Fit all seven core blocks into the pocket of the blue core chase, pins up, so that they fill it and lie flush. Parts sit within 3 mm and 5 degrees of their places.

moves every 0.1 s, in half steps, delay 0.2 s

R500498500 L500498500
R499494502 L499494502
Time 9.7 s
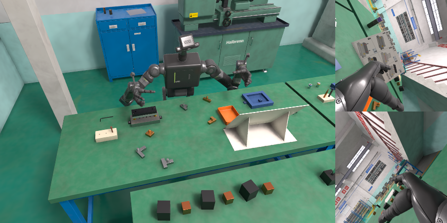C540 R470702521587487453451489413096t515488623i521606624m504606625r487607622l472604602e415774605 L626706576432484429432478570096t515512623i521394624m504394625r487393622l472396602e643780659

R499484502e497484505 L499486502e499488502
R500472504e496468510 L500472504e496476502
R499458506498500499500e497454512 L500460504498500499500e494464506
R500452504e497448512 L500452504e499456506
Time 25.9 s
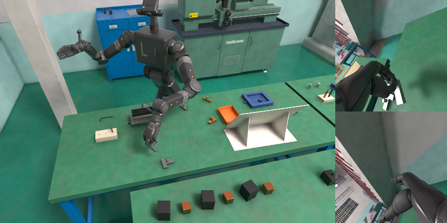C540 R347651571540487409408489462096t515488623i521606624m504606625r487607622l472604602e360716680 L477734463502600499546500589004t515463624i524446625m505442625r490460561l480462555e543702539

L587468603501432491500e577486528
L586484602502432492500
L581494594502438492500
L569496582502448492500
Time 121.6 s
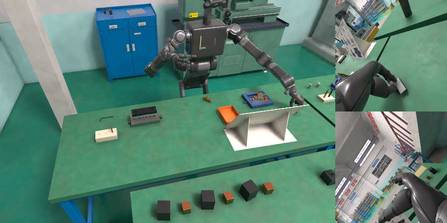C540 R535651537592487463461489408096t515488623i521606624m504606625r487607622l472604602e468716624 L725760554501600500414501551006t515466625i524446626m506443626r490460566l478461559e688710645

Lt503480492m499511495r500500497
Li497510496r500500497l501500498
Lr500500497l500500498
Lr500500497l500500498
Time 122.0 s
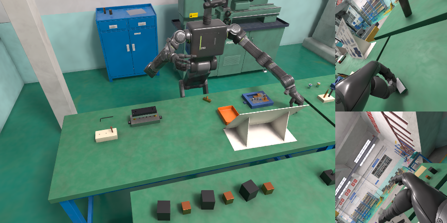C540 R535651537592487463461489408096t515488623i521606624m504606625r487607622l472604602e468716624 L725761554501600500414501551004t515464624i524447625m505444625r490460562l479461556e688710645

hold
Lr500499497l500499498
hold
L501494503
Lr500499499l500499499
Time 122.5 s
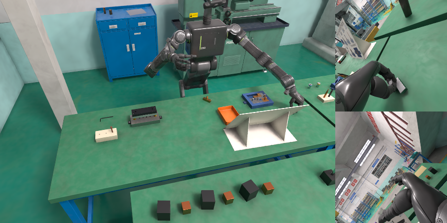C540 R535651537592487463461489408096t515488623i521606624m504606625r487607622l472604602e468716624 L725761554501600500414501551003t515464624i524447625m505444625r490460558l479460553e688710645

hold
hold
Lt502481493i497511496l501501501
hold
hold
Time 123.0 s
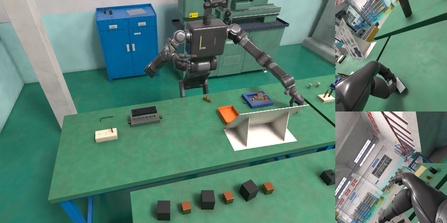C540 R535651537592487463461489408096t515488623i521606624m504606625r487607622l472604602e468716624 L725761554501600500414501551003t515464624i524447625m505444625r490459557l478459552e688710645

Ll501501501
Lr499499499
Ll501501502
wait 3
L496488502501498503500
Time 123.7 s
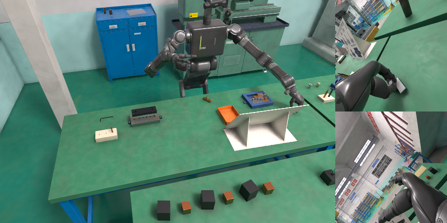C540 R535651537592487463461489408096t515488623i521606624m504606625r487607622l472604602e468716624 L725760554501600500414501551003t515464624i524447626m505444625r490458557l479461554e688710645

L496478502
L497456501
L501440503
L501430503
L499436502
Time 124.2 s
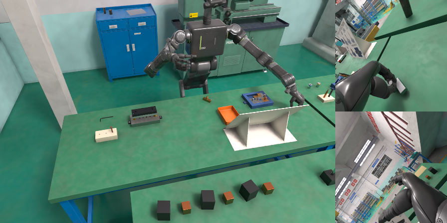C540 R535651537592487463461489408096t515488623i521606624m504606625r487607622l472604602e468716624 L725756554499600500414499550003t515464624i524447626m505444625r490458557l479461554e690708645

L497458501
L499480502
hold
hold
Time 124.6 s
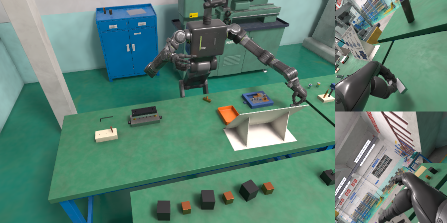C540 R535651537592487463461489408096t515488623i521606624m504606625r487607622l472604602e468716624 L725746554499600500414499550003t515464624i524447626m505444625r490458557l479461554e691705645

hold
L488490509500506500500
L472484518498514499500e520502529
L447480533498524499500
L424482547498534499500
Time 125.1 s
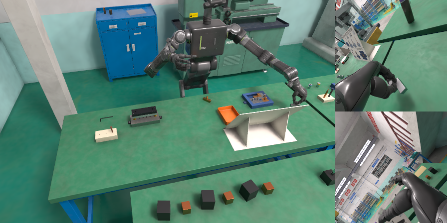C540 R535651537592487463461489408096t515488623i521606624m504606625r487607622l472604602e468716624 L724745554499600500415499553003t515464624i524447626m505444625r490458557l479461554e693706647

L401488559498546499500
L388494568498552499500
L382496571500556500500
L379496571500556500500
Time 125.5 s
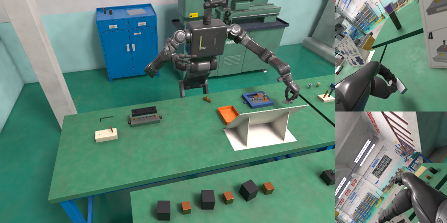C540 R535651537592487463461489408096t515488623i521606624m504606625r487607622l472604602e468716624 L708743564501600498431502572003t515464624i524447626m505444625r490458557l479461554e699708663

L379496571498556499500e526482569
L378498573497556501500
L381496572499556502500
L388498568499554502500
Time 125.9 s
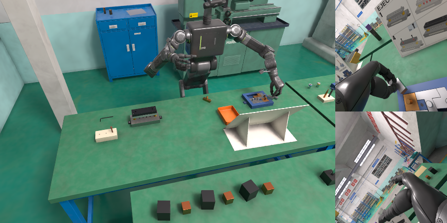C540 R535651537592487463461489408096t515488623i521606624m504606625r487607622l472604602e468716624 L685743578502600497462504592003t515464624i524448626m505444625r490458557l479461554e704706677

L405502557499546502500
L424510545499536502500
L450524528499524502500
L473538517500512500500
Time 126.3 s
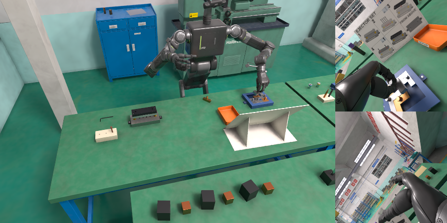C540 R535651537592487463461489408096t515488623i521606624m504606625r487607622l472604602e468716624 L665743590500600496494504600003t515464624i524448626m505444625r490458557l479461554e706704684

L491538506
L497528501
L500512500
hold
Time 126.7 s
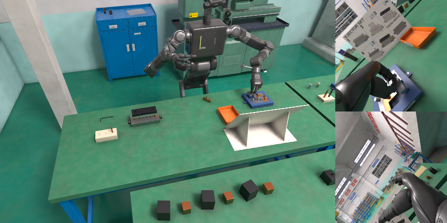C540 R535651537592487463461489408096t515488623i521606624m504606625r487607622l472604602e468716624 L660750593500600495502505600003t515464624i524448626m505444625r490458557l479461554e705706685

L500496500500502500500
hold
hold
hold
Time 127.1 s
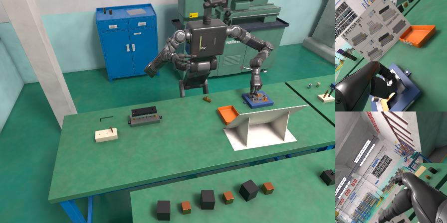C540 R535651537592487463461489408096t515488623i521606624m504606625r487607622l472604602e468716624 L659752593500600496503504600003t515464624i524448626m505444625r490458557l479461554e705706685

hold
hold
L500498500
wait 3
L499498502
L499500502497500501500
L499502502
L500502500
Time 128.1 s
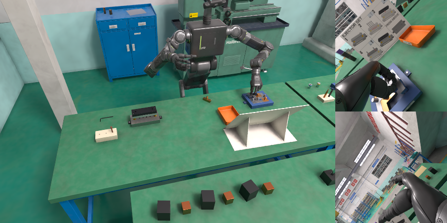C540 R535651537592487463461489408096t515488623i521606624m504606625r487607622l472604602e468716624 L659752593499600496503504600003t515464624i524448626m505444625r490458557l479461554e705706685

L500504500
L499506502
L499508502
L500508500
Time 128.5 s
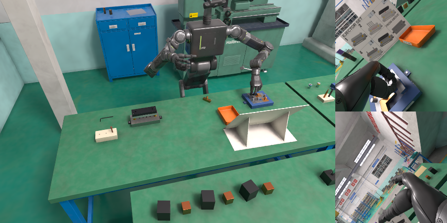C540 R535651537592487463461489408096t515488623i521606624m504606625r487607622l472604602e468716624 L659753593499600495503506600003t515464624i524448626m505444625r490458557l479461554e704707686

L500510500
L500510500
L499508502
L500506500
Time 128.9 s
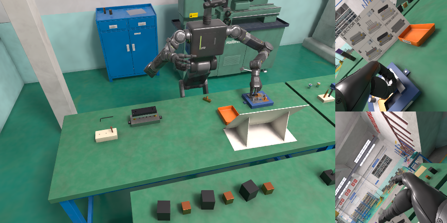C540 R535651537592487463461489408096t515488623i521606624m504606625r487607622l472604602e468716624 L659756593499600495503505600003t515464624i524448626m505444625r490458557l479461554e704708686

L500506500
hold
hold
hold
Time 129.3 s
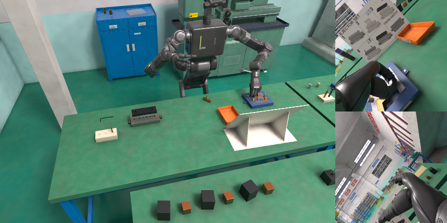C540 R535651537592487463461489408096t515488623i521606624m504606625r487607622l472604602e468716624 L659758593499600495503505600003t515464624i524448626m505444625r490458557l479461554e704708686

Lt501490497i499505498m500505498l500501500
Lt500501500i500501500m500501500l500500501
Li500499500m500499500l500499500
Lt500501500i499498500m500498500l501499500
Lt500501500i500498500m500498500l501500500
Lt500502500i500497500m500497500
L500498500t500506500i501489500m500494500r500502503l500500502
Lt500504500i499491499m501495499r500502506l500500502
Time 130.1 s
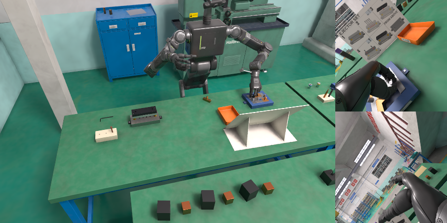C540 R535651537592487463461489408096t515488623i521606624m504606625r487607622l472604602e468716624 L659758593499600494503506600009t515466624i524445626m505441626r490458556l479461554e704708686

Lt500501500i499494500m501498500
L500492500t500502500i499497500m501497500l501500502
L499482502t500504500i500496500m500496500r500500502
L488468500500504500500m500496500r500500502l501500502
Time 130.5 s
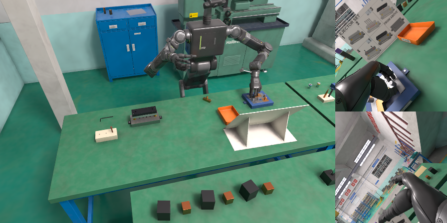C540 R535651537592487463461489408096t515488623i521606624m504606625r487607622l472604602e468716624 L659757593499600495503505600019t515470624i524436626m506436625r490460562l478461556e704708686

L469456500500510500500r500500502
L436456501491518499500r500500502l500500502
L401466505473528495500r500500502
L373478509456536492500
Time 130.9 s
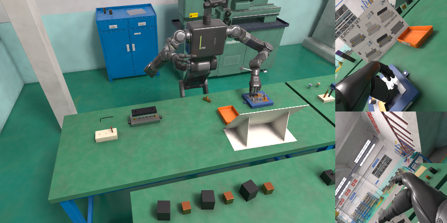C540 R535651537592487463461489408096t515488623i521606624m504606625r487607622l472604602e468716624 L656751593499600494507506600027t515474624i524432625m506432625r490460564l479461558e704708684

L357482511443540493500
L350484512442542500500
L348488510449544504500e442572507
L349492506465544504500e443560475
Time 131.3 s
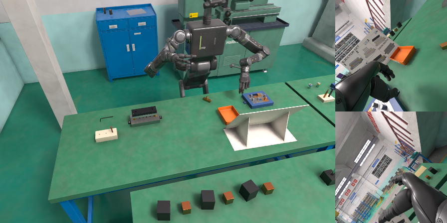C540 R535651537592487463461489408096t515488623i521606624m504606625r487607622l472604602e468716624 L630746593498593464532535588027t515474624i524432625m506432625r490460566l478461560e695721686

L350496500485544502500
L353500495505542499500
L359504493525542490500
L378512493540536480500
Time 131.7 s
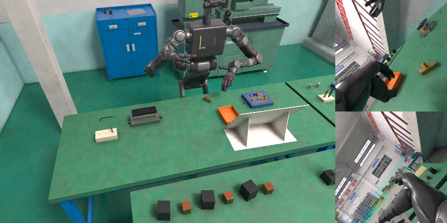C540 R535651538592487463461489409096t515488623i521606624m504606625r487607622l472604602e468716624 L599744594483584449554551567027t515474624i524432625m506432625r490460566l478461560e684732675

L405522491552528473500
L440530494556518469500
L471530494553508471500
L492522498540504477500
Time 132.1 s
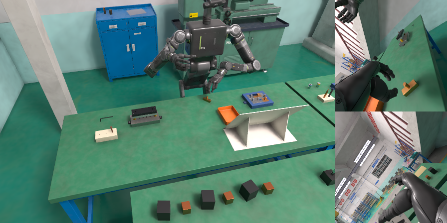C540 R534651537592486463461489409096t515488623i521606624m504606625r487607622l472604602e468716624 L577749593487597477573524563027t515474624i524432625m506432625r490460566l478461560e669729646

L502508501521500489500
L503500502507500497500
hold
hold
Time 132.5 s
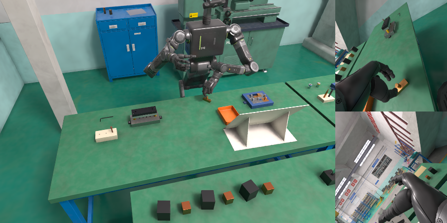C540 R534651537592487463461489408096t515488623i521606624m504606625r487607622l472604602e468716624 L575753593500600500576500564027t515474624i524432625m506432625r490460566l478461560e664726638

L500510500t500498500i500503500m500503500
L502524501t500495500i500505500m500505500
L501534503i500505500m500505500
L503534502t500496500i500505500m500505500
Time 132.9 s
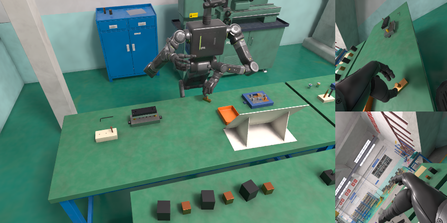C540 R534651537592486463461489408096t515488623i521606624m504606625r487607622l472604602e468716624 L575754593500600500577500564025t515473624i524433625m506434625r490460566l478461560e664726639

L502524501t500496500i500505500m500505500
L502514501i500505500m500505500
Lt500496500i500505500m500505500
Lt500496500i500505500m500505500
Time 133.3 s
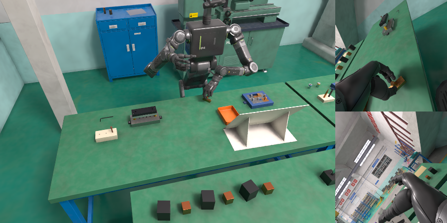C540 R535651537592487463461489408096t515488623i521606624m504606625r487607622l472604602e468716624 L575760593500600500577500564013t515468624i524440625m506440625r490460566l478461560e664728641

Lt500501500i500506500m500505500
Li500506500m500501500
Lt501494498i499502499m500503498
L503500502t502483495i498504497m500505496r500500498l501499498
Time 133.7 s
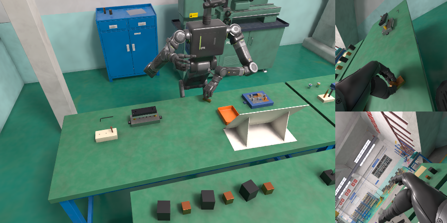C540 R534651537592486463461489408096t515488623i521606624m504606625r487607622l472604602e468716624 L575760593500600500577500564008t515468625i524445626m506444626r490460566l478461560e664728641

Lt502481494i498505497m500507496r500500497
Ll501499497
Lt501485495i499507497r500500497
Li498508497r500500497l501500498
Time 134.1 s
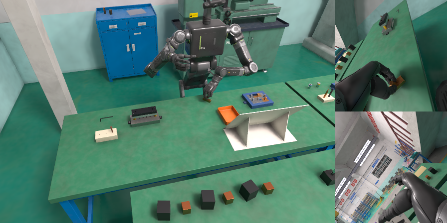C540 R535651537592487463461489408096t515488623i521606624m504606625r487607622l472604602e468716624 L575761593500600500577500564005t515465624i524445625m506444625r490460564l479461558e664728641

Ll500500498
Lr500500497l500500498
hold
Lr500499497l500499498
L503498502
hold
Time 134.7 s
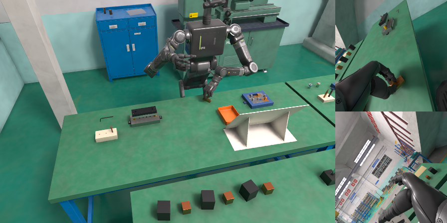C540 R534651537592486463461489408096t515488623i521606624m504606625r487607622l472604602e468716624 L575761593500600500577500564005t515465624i524445625m506444625r490459558l478460553e664728641

Lr500499498l500499498
hold
hold
Lr500499500l501501501
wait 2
Ll501501501
hold
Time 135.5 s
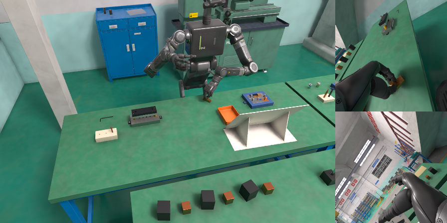C540 R534651537592486463461489408096t515488623i521606624m504606625r487607622l472604602e468716624 L575761593500600500577500564005t515465624i524445625m506444625r490457557l479461553e664728641

Ll501501501
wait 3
L501490503
L501480503
L499458502
L500442500
L501432503
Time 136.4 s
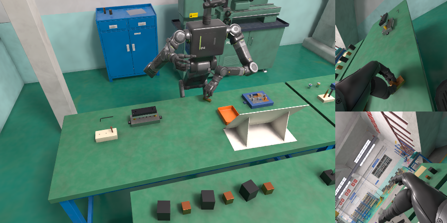C540 R535651537592486463461489408096t515488623i521606624m504606625r487607622l472604602e468716624 L575759594500600500576500564005t515465624i524445625m507444625r490457557l479461553e664727640

L501436503
L501458503
hold
hold
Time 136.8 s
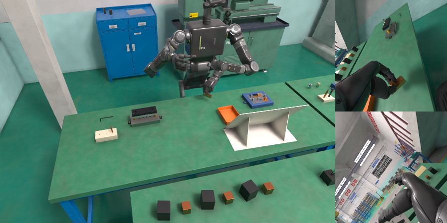C540 R534651537592486463461489408096t515488623i521606624m504606625r487607622l472604602e468716624 L575747593500600500576500564005t515465624i524445625m507444625r490457557l479461553e663724636

hold
L515490502500496500500
L533482504499490502500
L564480506497482501500
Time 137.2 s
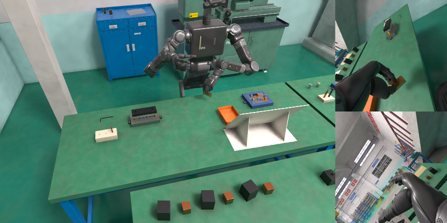C540 R534651537592487463461489408096t515488623i521606624m504606625r487607622l472604602e468716624 L576746594500600500576500565005t515465624i524445625m507444625r490457557l479461553e664723636

L593484510498474499500
L618490511500468500500e584484558
L631494512500464500500
L640496513500462500500
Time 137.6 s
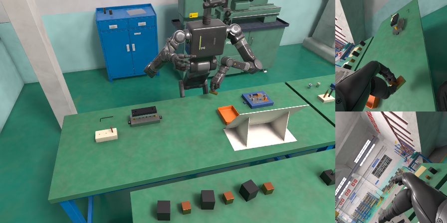C540 R535651537592487463461489408096t515488623i521606624m504606625r487607622l472604602e468716624 L592743595500600499565501576005t515465624i524445625m507444625r490457557l479461553e676722643

L640496513498462499500
L638498512498462499500
L640498513499460497500
L640498513501460498500
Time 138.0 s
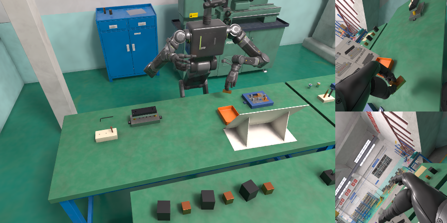C540 R535651537592487463461489408096t515488623i521606624m504606625r487607622l472604602e468716624 L619743596500600498543502590005t515465624i524445625m507444625r490457557l479461553e693716661

L640498513500460500500
L638498512498462499500
L634498511499462497500
L614500509499468497500
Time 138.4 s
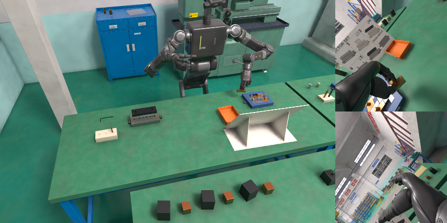C540 R535651537592487463461489408096t515488623i521606624m504606625r487607622l472604602e468716624 L647743599500600498517502599005t515465624i524445625m507444625r490457557l479461553e705704680

L589508508500474500500
L556524504500484500500
L528538503500492500500
L509538501
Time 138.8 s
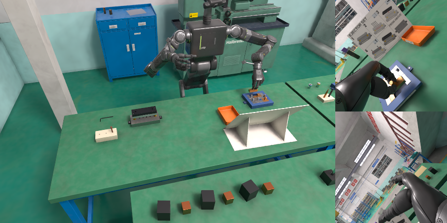C540 R535651538592487463461489408096t515488623i521606624m504606625r487607622l472604602e468716624 L666745600501600498499502600005t515465624i524445625m507444625r490457557l479461553e710694690

L502528501e498506499
L500514500e499502497
Le500500500
hold
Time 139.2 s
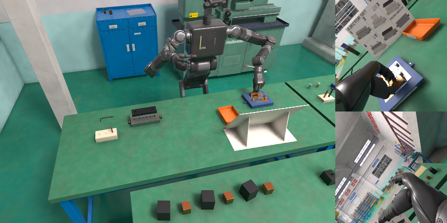C540 R535651537592487463461489408096t515488623i521606624m504606625r487607622l472604602e468716624 L667752600501600498497502600005t515465624i524445625m507444625r490457557l479461553e709695691

hold
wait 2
L497496501
L497496498
hold
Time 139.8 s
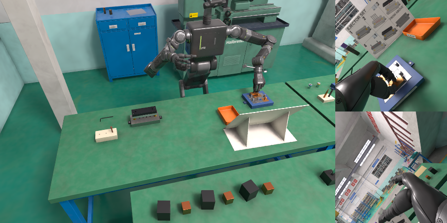C540 R535651537592487463461489408096t515488623i521606624m504606625r487607622l472604602e468716624 L667752600501600498497502600005t515465624i524445625m507444625r490457557l479461553e709695691

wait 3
L499498502
L498500503499500497500
L498502503
L499504502
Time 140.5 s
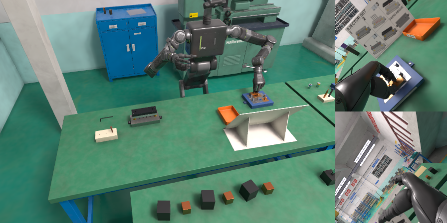C540 R535651537592487463461489408096t515488623i521606624m504606625r487607622l472604602e468716624 L667752600501600498497502600005t515465624i524445625m507444625r490457557l479461553e709696691

L500506500
L500508500
L500508500
L500510500
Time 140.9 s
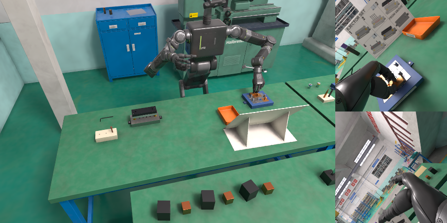C540 R535651537592487463461489408096t515488623i521606624m504606625r487607622l472604602e468716624 L667753600502600498498502600005t515465624i524445625m507444625r490457557l479461553e709697691

L499510502
L499510502
L500508500
L500508500
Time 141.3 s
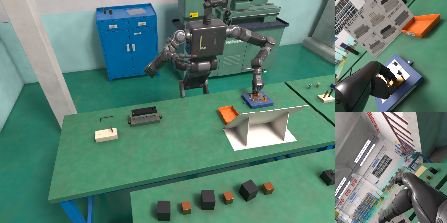C540 R535651537592487463461489408096t515488623i521606624m504606625r487607622l472604602e468716624 L667756600502600498498502600005t515465624i524445625m507444625r490457557l479461553e708698691

hold
L500500500
hold
hold
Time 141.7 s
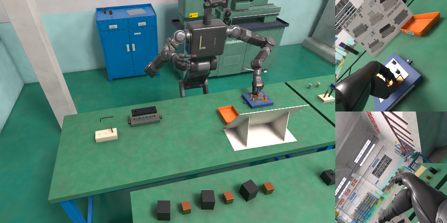C540 R535651537592487463461489408096t515488623i521606624m504606625r487607622l472604602e468716624 L667758600502600498498502600005t515465624i523445625m507444625r490457557l479461553e708698691

Lt501492498i499504499m500504499l500501501
Lt500501500i500501500m500501500l500500501
L499496502i500499500m500499500l500499500
Lt500501500i500498500m500498500l500499500
Lt500501500i500498500m500497500
L500498500t500502500i500497500
